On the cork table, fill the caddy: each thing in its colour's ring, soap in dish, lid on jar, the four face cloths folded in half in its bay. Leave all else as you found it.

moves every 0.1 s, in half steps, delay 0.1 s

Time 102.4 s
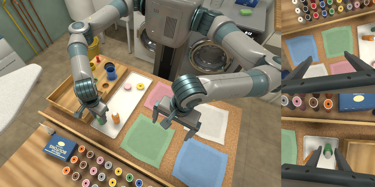C556 R448686337500600500415500553047e427616420 L529650309500600500415500553128e609595338

hold
R499498503498500501496
hold
R500498504500500500496
R500498504
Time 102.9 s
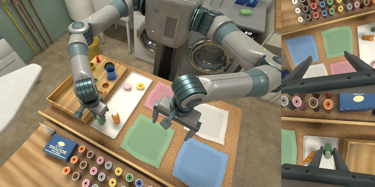C556 R448686337500600500415500553039e427616420 L529650309500600500415500553128e609595338

R500498504500500500496
hold
R499498503500500500496
hold
hold
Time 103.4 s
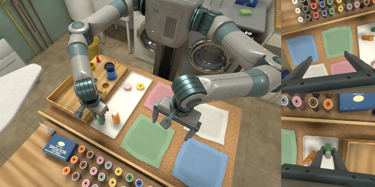C556 R448686337500600500415500553033e427616420 L529650309500600500415500553128e609595338

hold
R499488503
R499472503
R499444503
R500418504
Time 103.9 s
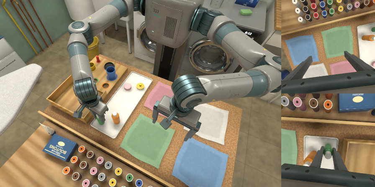C556 R448685337500600500415500553033e427616420 L529650309500600500415500553128e609595338

R499396507
R498390517
R490406543
R480436574
R469464603
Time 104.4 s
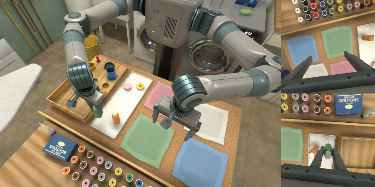C556 R447667340499600500415500553033e426606421 L529650309500600500415500553128e609595338

R465482621
R461492630
R461496635
R462498636
R463500638
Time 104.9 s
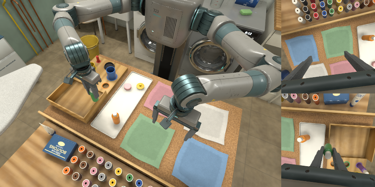C556 R440664362499600499415500553033e408604439 L529650309500600500415500553128e609595338

R463500638
R462500636e437500616
R462500636e442502620
R463500634
R466506623502500499500
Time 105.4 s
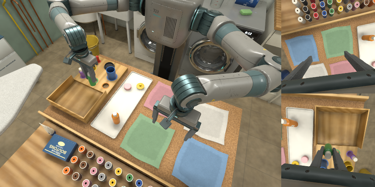C556 R433664388500600499415500553033e394604461 L529650309500600500415500553128e609595338

R470514606
R479532576
R486548549
R494562526
R498570513
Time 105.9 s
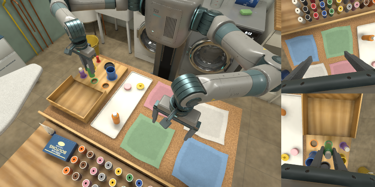C556 R428669405500600500415500553033e388608479 L529650309500600500415500553128e609595338

R500564504
R502552503
R501530502
hold
R501504502
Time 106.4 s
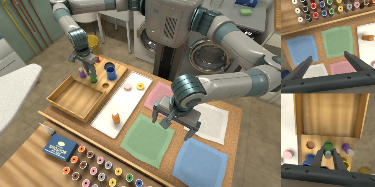C556 R427680406500600500415500553033e387614480 L529650309500600500415500553128e608595338

hold
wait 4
R503498501
hold
hold
R503504501
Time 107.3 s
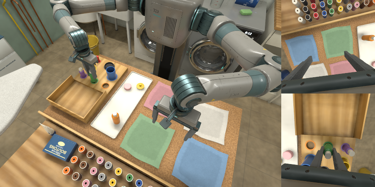C556 R428680405500600500415500553033e387614480 L529650309500600500415500553128e608595338

R504510500
R504516500
R503520501
R501522502
R501522502
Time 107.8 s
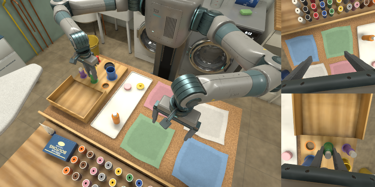C556 R428683405500600500415500553033e387615480 L529650309500600500415500553128e608595338

hold
Re501500497
hold
hold
hold
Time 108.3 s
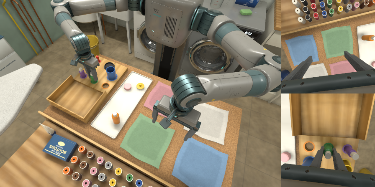C556 R428685405500600500415500553033e387617480 L529650309500600500415500553128e608595338

hold
R500498500500500500521
hold
hold
hold
hold
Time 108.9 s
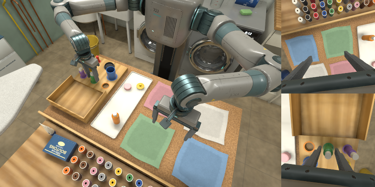C556 R428685405500600500415500553054e387616480 L529650309500600500415500553128e609595338

hold
R501486502
R501472502
R501444502
R503420501
R506402494
R513398483
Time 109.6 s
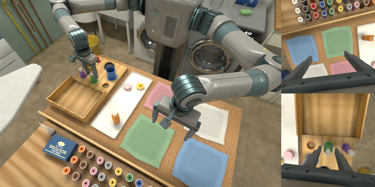C556 R428677405500600500415500553054e387613480 L529650309500600500415500553128e609595338

R530420455e519456441
R546448428e530466412
R560474404
R569488390
R570494384
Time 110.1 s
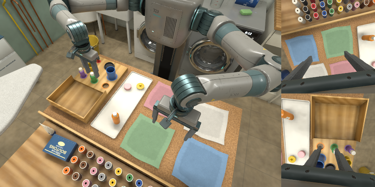C556 R435665393500600500415500553054e391605469 L529650309500600500415500553128e608595338

R572498383
R572498383
R572498383
R572498383
R573498381
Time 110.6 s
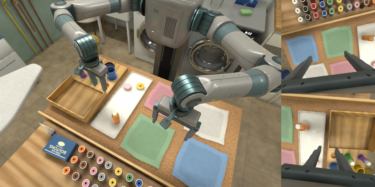C556 R449664370500600501415500553054e404605445 L529650309500600500415500553128e608595338

R573500381
R572500383
R566502389
R560508399
R546522423
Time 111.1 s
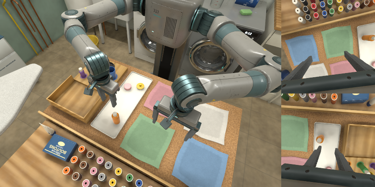C556 R463665347500600501415499553054e422604424 L529650309500600500415500553128e609595338

R532538447
R515556473
R505570488
R501578497
R501578502
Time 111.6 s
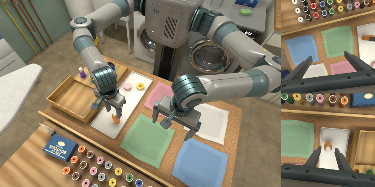C556 R468674338500600501415500553054e433609416 L529650309500600500415500553128e608595338

R501568502
R499552503
R499532503
R499516503
hold
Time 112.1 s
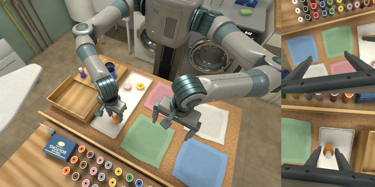C556 R468685338500600500415500553054e433616416 L529650309500600500415500553128e609595338

hold
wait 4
R498498505
hold
hold
hold
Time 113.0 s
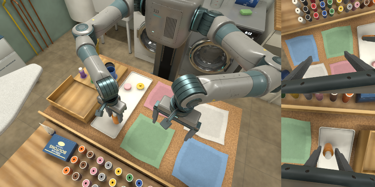C556 R468686338500600500415500553054e432616416 L529650309500600500415500553128e609595338

hold
R499498503500500500496
hold
R499498503500500500496
hold
R499496503500500500496
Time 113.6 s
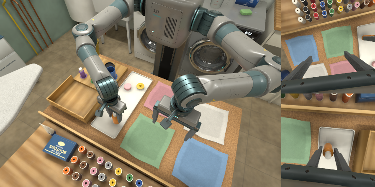C556 R468686338500600500415500553046e432616416 L529650309500600500415500553128e609595338

hold
R499496503498500501496
hold
R499498503500500500496
hold
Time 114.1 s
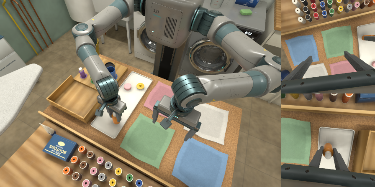C556 R468686338500600500415500553037e432616416 L529650309500600500415500553128e608595338

R499498503500500500496
hold
hold
hold
R499488503
R500472504
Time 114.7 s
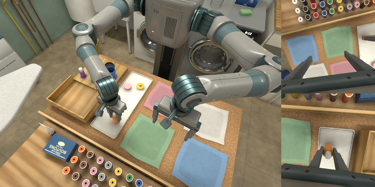C556 R468686338500600500415500553037e432616416 L529650309500600500415500553128e609595338

R502444503
R500418504
R498396505
R495390516
R485408543
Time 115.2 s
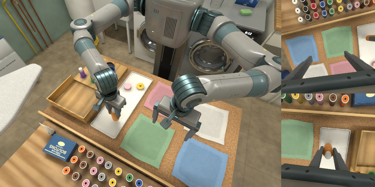C556 R468674339500600500415500553037e432610416 L529650309500600500415500553128e609595338

R474434572
R462464600e418480567
R456482617e409488579
R453492628
R453498632503500498506
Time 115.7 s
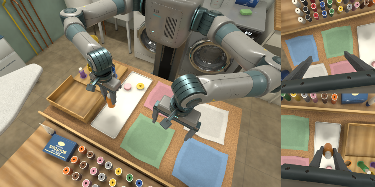C556 R462663353499600499415500553037e421603426 L529650309500600500415500553128e608595338

R454500634
R453500632
R454500634502500499500
R453500632
R458506620
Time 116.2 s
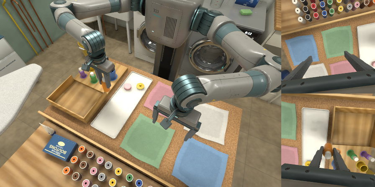C556 R453663378500600499415500553037e404603445 L529650309500600500415500553128e609595338

R462516604
R474532577
R484548548
R492562527
R498570513e495536507
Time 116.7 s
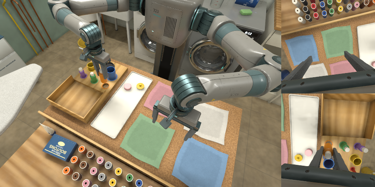C556 R447668395500600500415500553037e394607461 L529650309500600500415500553128e609595338

R500564504
R500552504
R501532502
hold
hold
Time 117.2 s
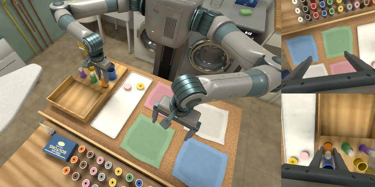C556 R446679396500600500415500553037e394612462 L529650309500600500415500553128e608595338

hold
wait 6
R500504500
R500510500
R500518500
R501520502
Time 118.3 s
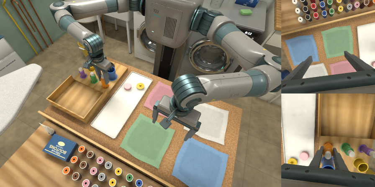C556 R446680395500600500415500553037e394613462 L529650309500600500415500553128e608595338

R501522502
R501520502
hold
hold
hold
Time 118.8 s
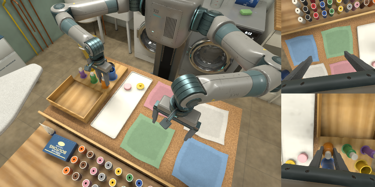C556 R447685395500600500415500553037e394616462 L529650309500600500415500553128e608595338

hold
R501500502500500500521
hold
hold
hold
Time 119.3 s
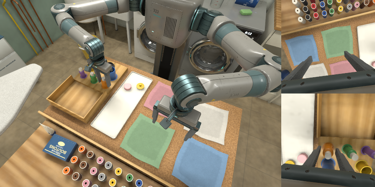C556 R447685395500600500415500553058e394616462 L529650309500600500415500553128e608595338

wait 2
R499486503
R499470503
R499440503
R504416502
R513400502
R530400504
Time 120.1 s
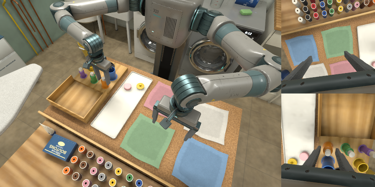C556 R446678395500600500415500553058e394612462 L529650309500600500415500553128e608595338

R564424503e523450459
R596454503
R623478502
R634492502
R628502503
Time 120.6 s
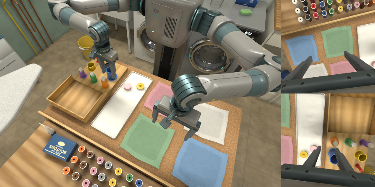C556 R459665395500600500415500553058e398604454 L529650309500600500415500553128e608595338

R613512505
R583530504
R555546503
R527564503
R511574503
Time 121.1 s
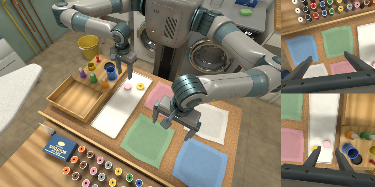C556 R479668396499600500415499553058e407605440 L529650309500600500415500553128e608595338

R505582504
R502584503e498554501
R502584503e500550500
R501580502
R499570503
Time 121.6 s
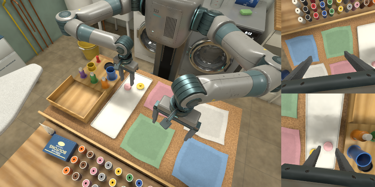C556 R481684396500600500415500553058e408614438 L529650309500600500415500553128e609595338

R498554501
R499534503
hold
hold
hold
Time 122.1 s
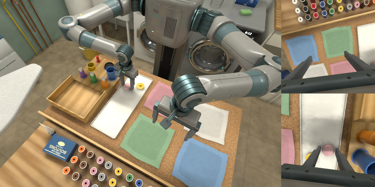C556 R481694396500600500415500553058e408621439 L529650309500600500415500553128e608595338

hold
R499498503500500500497
hold
R499498503500500500497
hold
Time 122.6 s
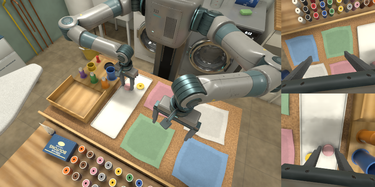C556 R481694396500600500415500553052e408621439 L529650309500600500415500553128e608595338

R499498503500500500497
hold
R501500502500500500497
hold
R501500502500500500497
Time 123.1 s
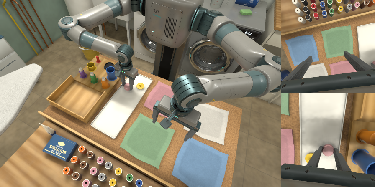C556 R481694396500600500415500553046e408621439 L529650309500600500415500553128e608595338

hold
R499498503497500499497
hold
hold
R499498503500500500500
hold
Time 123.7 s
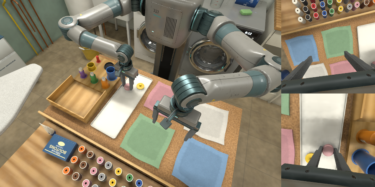C556 R481694396500600500415500553045e408621439 L529650309500600500415500553128e608595338

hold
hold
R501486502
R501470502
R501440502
